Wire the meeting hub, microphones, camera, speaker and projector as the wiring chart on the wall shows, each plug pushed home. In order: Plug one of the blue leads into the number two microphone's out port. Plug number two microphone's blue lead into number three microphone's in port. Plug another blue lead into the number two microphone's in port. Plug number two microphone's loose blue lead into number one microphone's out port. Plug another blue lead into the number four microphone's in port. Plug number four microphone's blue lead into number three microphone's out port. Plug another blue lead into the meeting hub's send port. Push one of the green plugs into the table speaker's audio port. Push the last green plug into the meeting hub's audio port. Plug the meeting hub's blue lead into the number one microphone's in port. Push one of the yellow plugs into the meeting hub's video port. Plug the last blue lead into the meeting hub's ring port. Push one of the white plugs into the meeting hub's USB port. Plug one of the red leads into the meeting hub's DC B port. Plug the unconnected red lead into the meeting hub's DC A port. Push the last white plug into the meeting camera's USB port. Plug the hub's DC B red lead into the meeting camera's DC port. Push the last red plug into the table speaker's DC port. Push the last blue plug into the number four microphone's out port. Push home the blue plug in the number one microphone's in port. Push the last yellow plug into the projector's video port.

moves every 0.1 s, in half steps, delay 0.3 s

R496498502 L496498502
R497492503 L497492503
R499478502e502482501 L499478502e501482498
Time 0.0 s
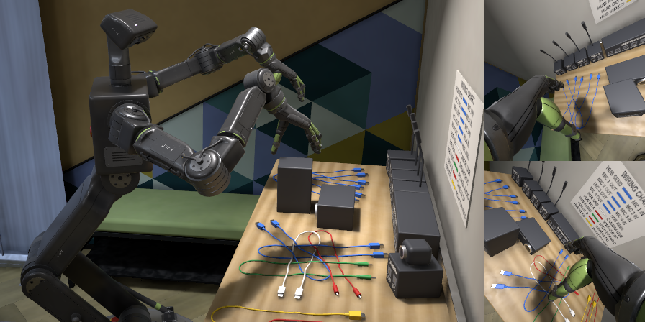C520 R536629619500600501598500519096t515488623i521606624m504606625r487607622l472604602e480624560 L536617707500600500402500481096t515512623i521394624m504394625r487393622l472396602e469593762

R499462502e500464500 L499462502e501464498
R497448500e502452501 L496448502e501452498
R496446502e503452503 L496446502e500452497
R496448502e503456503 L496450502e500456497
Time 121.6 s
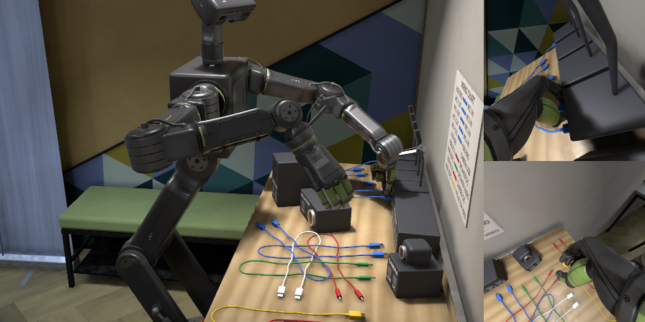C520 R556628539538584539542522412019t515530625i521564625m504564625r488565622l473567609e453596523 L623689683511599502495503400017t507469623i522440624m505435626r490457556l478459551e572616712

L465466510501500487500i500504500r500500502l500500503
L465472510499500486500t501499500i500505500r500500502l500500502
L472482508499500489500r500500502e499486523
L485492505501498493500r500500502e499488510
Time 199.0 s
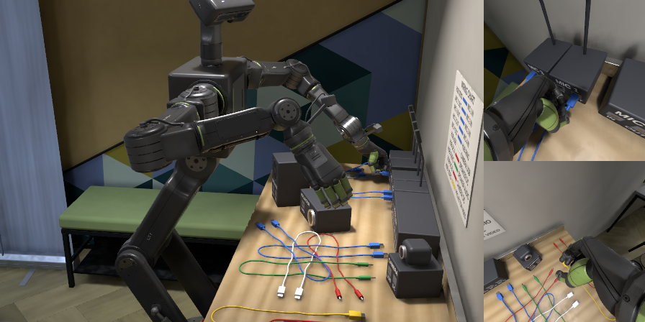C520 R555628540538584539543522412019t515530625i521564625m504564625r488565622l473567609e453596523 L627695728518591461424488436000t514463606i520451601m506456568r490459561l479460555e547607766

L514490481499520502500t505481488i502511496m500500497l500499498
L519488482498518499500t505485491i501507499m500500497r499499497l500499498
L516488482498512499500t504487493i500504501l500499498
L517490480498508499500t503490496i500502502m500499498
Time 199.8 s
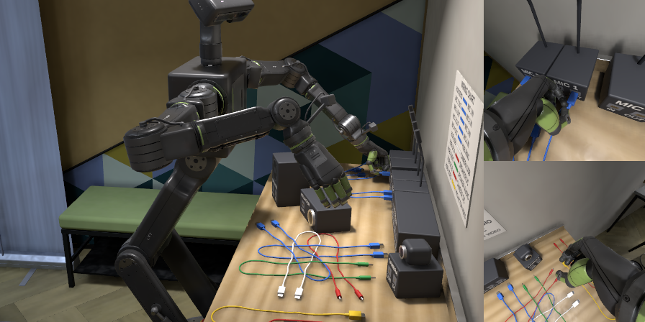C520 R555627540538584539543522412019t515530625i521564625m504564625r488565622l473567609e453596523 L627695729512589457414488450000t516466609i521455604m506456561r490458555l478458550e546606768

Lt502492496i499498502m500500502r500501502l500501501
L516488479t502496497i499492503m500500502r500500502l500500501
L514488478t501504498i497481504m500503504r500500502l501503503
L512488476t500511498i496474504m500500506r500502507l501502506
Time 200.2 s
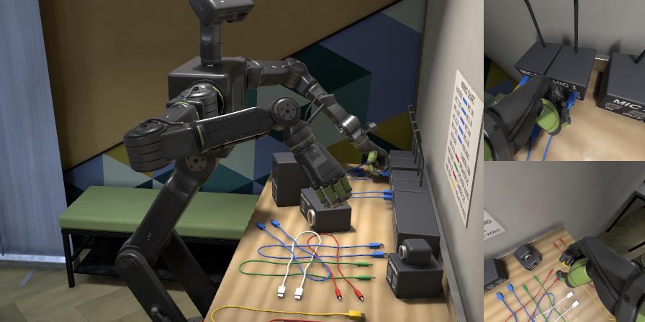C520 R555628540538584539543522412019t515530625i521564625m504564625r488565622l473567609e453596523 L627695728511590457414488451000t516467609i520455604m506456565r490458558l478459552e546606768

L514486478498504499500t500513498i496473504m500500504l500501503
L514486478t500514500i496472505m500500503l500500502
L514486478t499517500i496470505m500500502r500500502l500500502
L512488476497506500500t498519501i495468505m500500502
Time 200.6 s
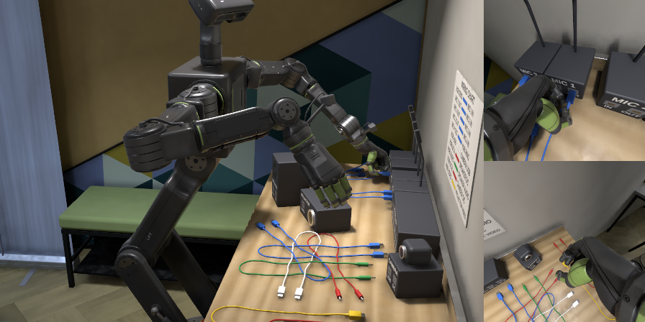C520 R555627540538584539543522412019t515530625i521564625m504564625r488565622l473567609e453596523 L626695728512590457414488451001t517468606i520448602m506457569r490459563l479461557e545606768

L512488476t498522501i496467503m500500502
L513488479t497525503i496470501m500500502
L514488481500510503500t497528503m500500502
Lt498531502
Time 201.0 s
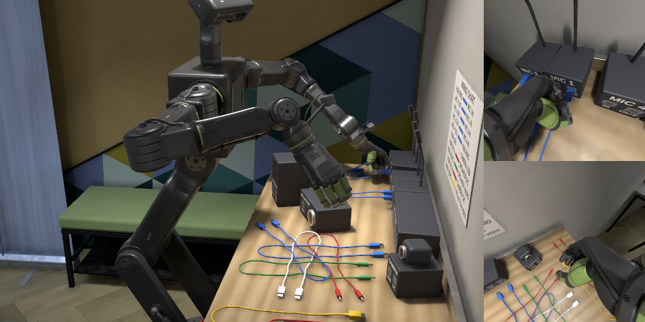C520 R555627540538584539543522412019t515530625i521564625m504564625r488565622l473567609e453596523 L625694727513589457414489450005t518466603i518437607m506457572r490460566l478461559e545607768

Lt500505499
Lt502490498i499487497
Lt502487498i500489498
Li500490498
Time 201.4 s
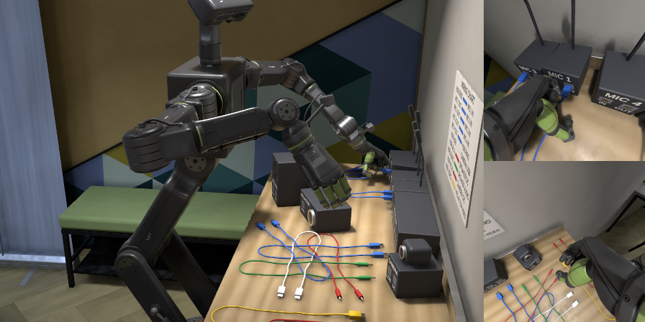C520 R555628539538584539543522412019t515530625i521564625m504564625r488565622l473567609e453596523 L624694725513589456414488450038t515492609i515421609m506457574r490460566l478461559e545607768

Li500491499
Li500492499
Li500493499
Li500493499m499500501
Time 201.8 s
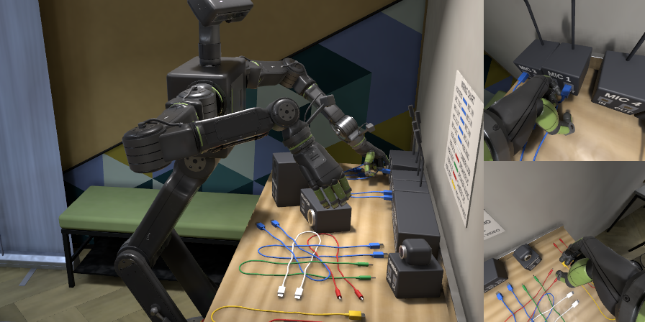C520 R555628539538584539543522412019t515530625i521564625m504564625r488565622l473567609e453596523 L624694725513589456414488450025t517480607i516422608m506457574r490460566l478461559e545607768

Li500493499
Li500493500
Li500493500
L521490491t500498500i500500501m501500500
L512488495502504501500i501501500
L505488497503496500500t500491497i501508497m501500498r500500499l501500499
L500488497503486500500t502480492i504518491m500500497r500500497l501499498
L496488499503476497500t503472487i505524486m500500497l501500497
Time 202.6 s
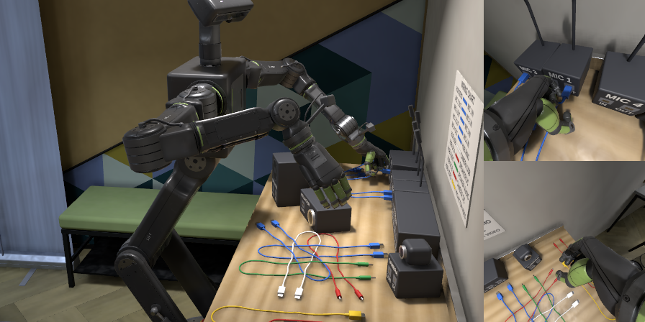C520 R555628539538584539543522412019t515530625i521564625m504564625r488565622l473567609e453596523 L624694725513589457414488450022t517479607i516427608m506457574r490460566l478461559e545607768

L496488499504468495500t500506502i499495502m500500502r500500501l500500502
L497486497504464495500t499514505i498490504m500500502l500500502e517500486
L501484496505462497500t498517506i497487505m500500502l500500502e521504481
L503488497505460497500t499509503i499494502l500500501e525508477
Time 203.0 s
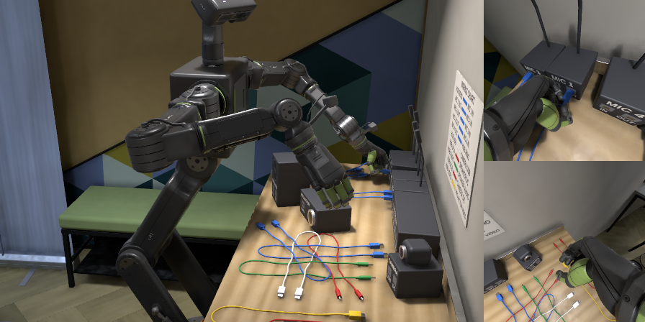C520 R556628539538584539542522412019t515530625i521564625m504564625r488565622l473567609e453596523 L625693725519589460421489439001t518464601i519439604m506457572r490460564l479461557e544607769

L500496497505460497500t500501501i500500499
L501494498505462497500t500497500
L500492500506462500500t500497499i500502499
L501492498506462500500
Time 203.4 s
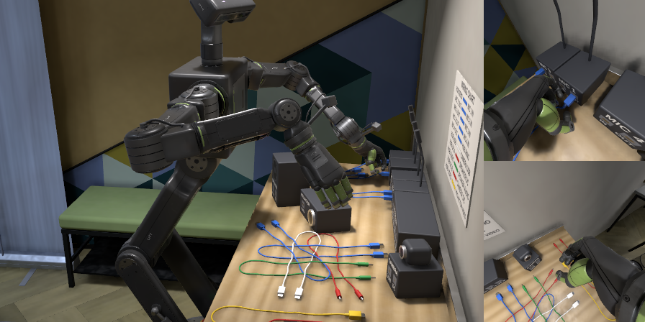C520 R556628539538584539543522412019t515530625i521564625m504564625r488565622l473567609e453596523 L626691725532590470441494419021t517478607i516428609m506457574r490460566l479461559e548609765

L501492496506464500500
L500494497506470500500
L498496499503482500500
hold
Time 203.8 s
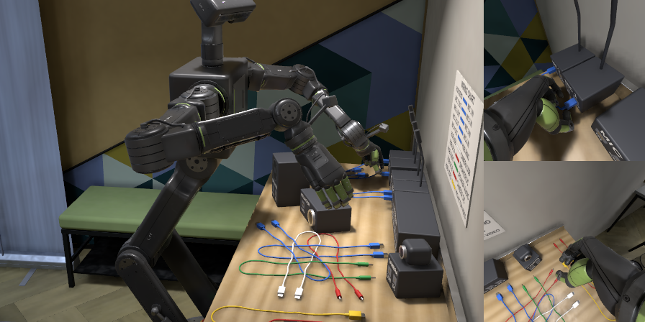C520 R556628539538584539543522412019t515530625i521564625m504564625r488565622l473567609e453596523 L627690726540590484466498406018t517476607i517430607m506457574r490460566l479461560e554611759

hold
hold
hold
L499500502t500501500i500501500
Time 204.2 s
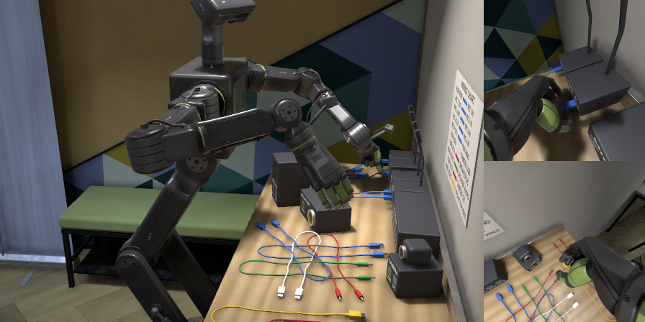C520 R556628539538584539543522412019t515530625i521564625m504564625r488565622l473567609e453596523 L627689725542590492481501402017t517476606i517430608m506457574r490460566l479461560e557612755

L493504505t501497500i501505500
L486510507503500500500
L486514507t500496500
L490516505t500497500
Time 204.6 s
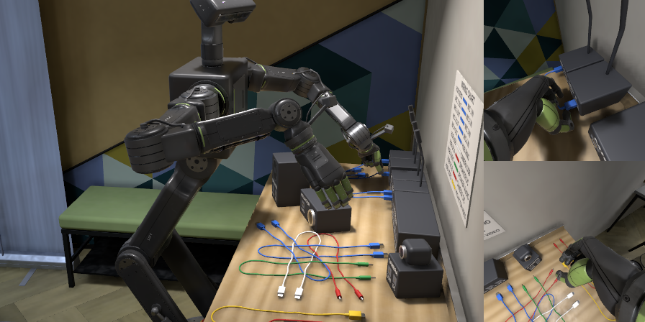C520 R556628539538584539543522412019t515530625i521564625m504564625r488565622l473567609e453596523 L627689726542590492480501402017t517476606i517431608m506457574r490460566l479461560e557612755

L496516505t500499499i500503499
L499514502t501490496i502512495m500500498r500500498l500500498
Lt500497499i500504499m500499500r500500499l500500499
Lt500501501i499497501m500500501r500500501l500500501
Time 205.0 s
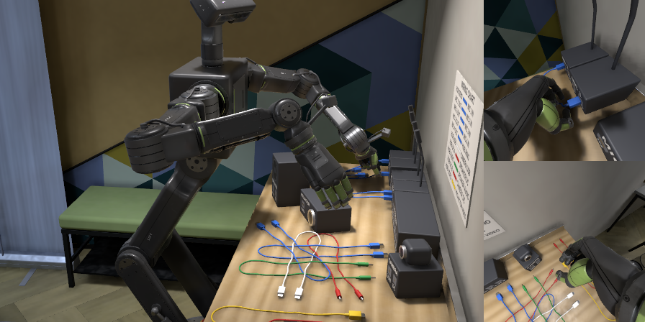C520 R556628539538584539543522412019t515530625i521564625m504564625r488565622l473567609e453596523 L625693727542591494480502402011t517472606i518435608m506457574r490460566l479461560e556614755

Li499493503
Lr500500501
L499498502l501500500
hold
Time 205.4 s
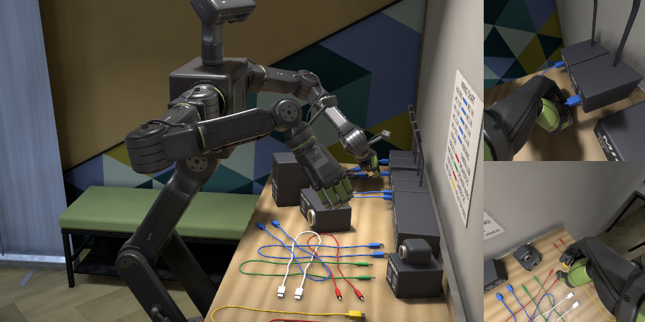C520 R556628539538584539543522412019t515530625i521564625m504564625r488565622l473567609e453596523 L625694727542591493480502402006t518469605i518438607m507457574r490460566l478461559e556615754

hold
L502498501t500495500i500505500
hold
L502498501i500505500
Li501505500
Lt500499500i501505500
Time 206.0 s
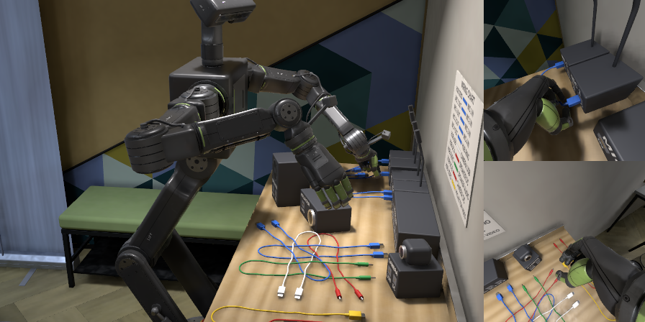C520 R556628539538584539543522412019t515530625i521564625m504564625r488565622l473567609e453596523 L625694727542591493480502402006t518469606i518438608m507457574r490460566l479461560e556615754

Lt500504500i501505500
Lt500502500i500501500
Lt501494497i501506496m500500498r500500498l500500499
L501498498t502485493i503512491m500500497r500500497l500500497
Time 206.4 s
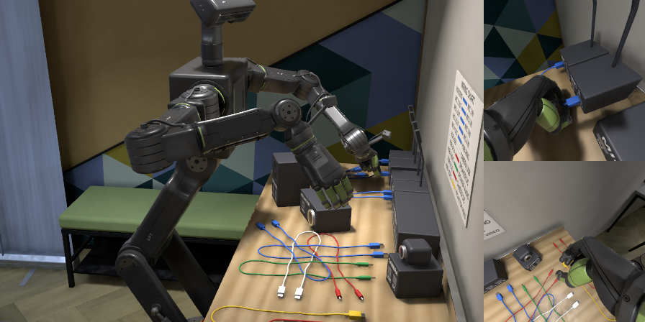C520 R556628539538584539543522412019t515530625i521564625m504564625r488565622l473567609e453596523 L625694727542591494480502402001t517467606i519444608m507457574r490460566l479461560e556615754

L504498498t502481490i503516488m500500497r500500497
L504498498t502482490i504517488m500500497r500500497l501500497
L505498497m500500497r500500497l501499497
Li504518488m500500497r500500497
Lt503482490m500500497r500500497l500500498
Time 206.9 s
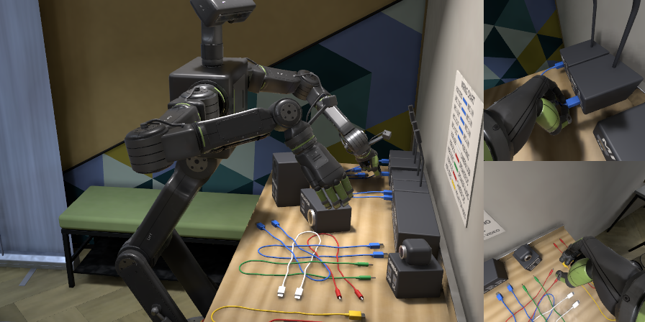C520 R556628539538584539543522412019t515530625i521564625m504564625r488565622l473567609e453596523 L626694727542591494481502402000t517465605i519444608m507457572r490460564l479461557e557615754

Lm500500497r500500497l500500498
hold
Li504519487m500500497r500499498l500499498
hold
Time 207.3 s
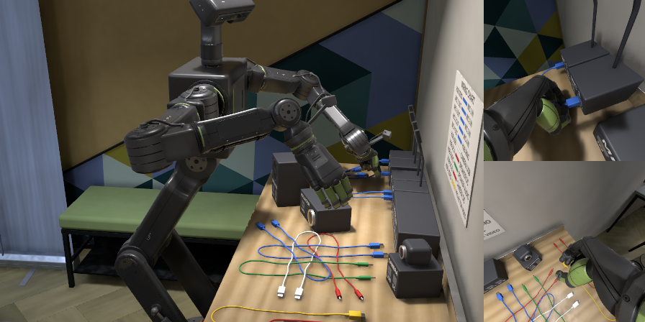C520 R556628539538584539543522412019t515530625i521564625m504564625r488565622l473567609e453596523 L626694727542591494481502402000t517464605i519444608m507457568r490460560l479460554e557615754

L507498495t504479486i505522484m500499498
L510500495t505472479i507528476r499499499l500499499
L512498495497500500500t506471477i508528474m500499499
L515496495497496500500i508529474r499499499
L517494493498494499500r500498499
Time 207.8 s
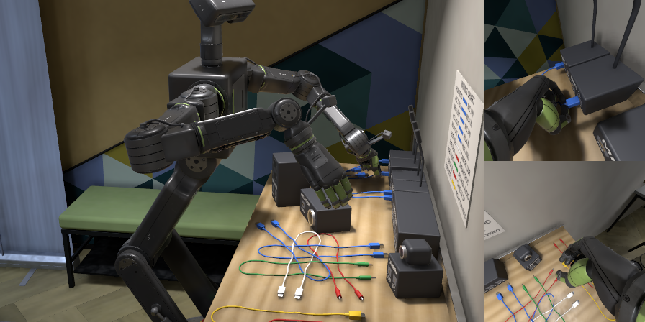C520 R556628539538584539543522412019t515530625i521564625m504564625r488565622l473567609e453596523 L626694727542591494481502402000t517464606i519444608m507456564r491459557l479459552e557615753

L521492491498494499500t507471476
L526490491498494499500
L529488491498494499500
L532486491497496497500
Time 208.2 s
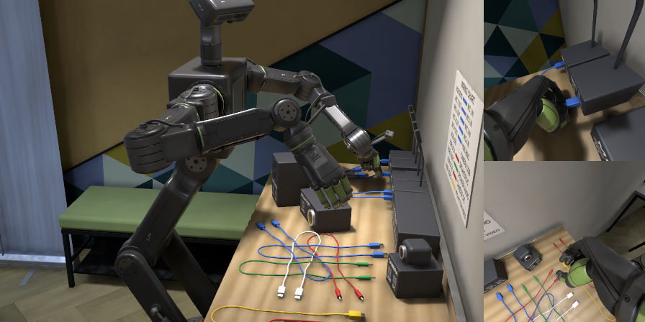C520 R555628539538584539543522412019t515530625i521564625m504564625r488565622l473567609e453596523 L626694727542591496485502401000t515462606i518444608m507455563r490458556l478458551e558615752

L531488492497498497500i508531473
hold
hold
hold
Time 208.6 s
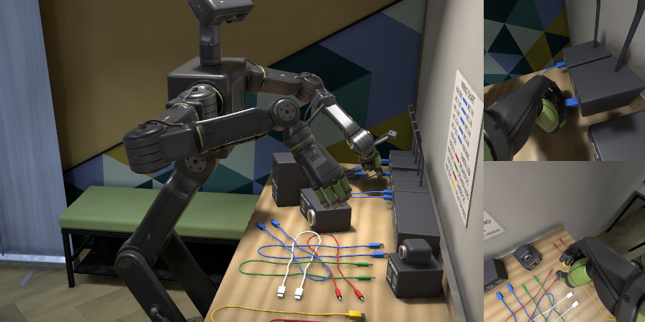C520 R555628539538584539543522412019t515530625i521564625m504564625r488565622l473567609e453596523 L627694726541591498491502400000t513461605i518442609m507455563r490457556l478458551e559616749

hold
L528490492
hold
L529490491
L528490490
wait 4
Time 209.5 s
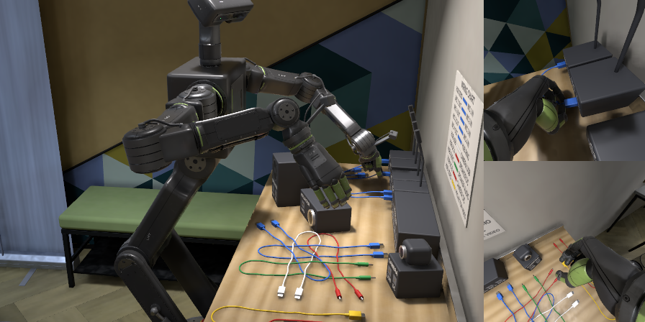C520 R555628539538584539543522412019t515530625i521564625m504564625r488565622l473567609e453596523 L627694726541591499492503400000t512460605i518441609m507455563r490457556l478458551e560616748

hold
L528490490
hold
L527490487
L527492487
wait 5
L527490487
L526490485
L526492485
L527492484
hold
L526492485
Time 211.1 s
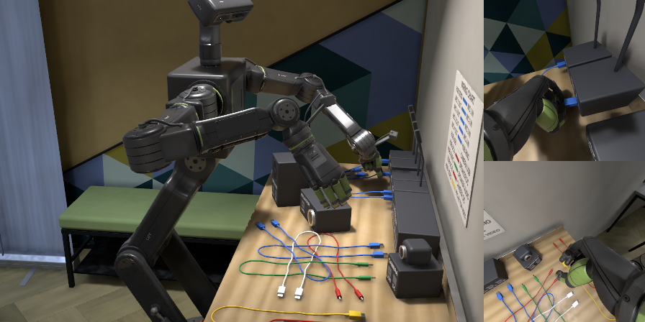C520 R555628539538584539543522412019t515530625i521564625m504564625r488565622l473567609e453596523 L627694726541591499492503400000t512459604i518440609m507455563r490457556l478458551e560616748

hold
hold
hold
Lt510476479i509534472
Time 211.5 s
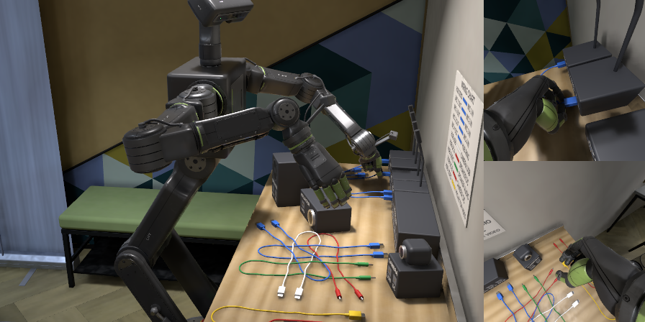C520 R555628540538584539543522412019t515530625i521564625m504564625r488565622l473567609e453596523 L627694725541591499492503400000t512458604i518440609m507455563r490457556l478458551e560616748

hold
L526492485
hold
L524492484
hold
hold
L524492484
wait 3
L519494490497510497500t510479483i508533476r500500501
L510496495497516497500t507490493i504521488m500501504r500502503l500501501
L506498500498518499500t506505501i501504497m500500506r500501505l501502506
